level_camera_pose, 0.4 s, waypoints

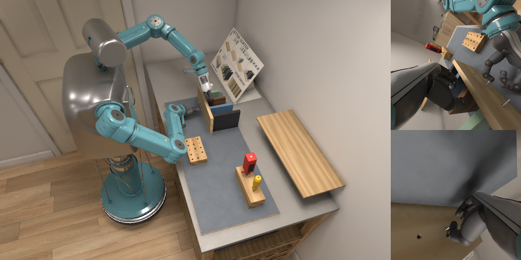R 27 1157 1100, 93 11 35, -32 70 64, 8, tips 17 31 106, 18 64 108, 6 44 74. L 77 1056 1099, 30 95 8, -24 0 97, 36, tips 15 -22 124, 21 -72 125, 4 -73 125. Base. Camera 1219, 0 78 63, 100 0 0
R507789525593511535468570564008t500500500i500500500m500500500 L519764525530595508476500597036t500500500i500500500m500500500 B500500500

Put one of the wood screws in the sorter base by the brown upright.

R505789524593511535468570564008i500499500
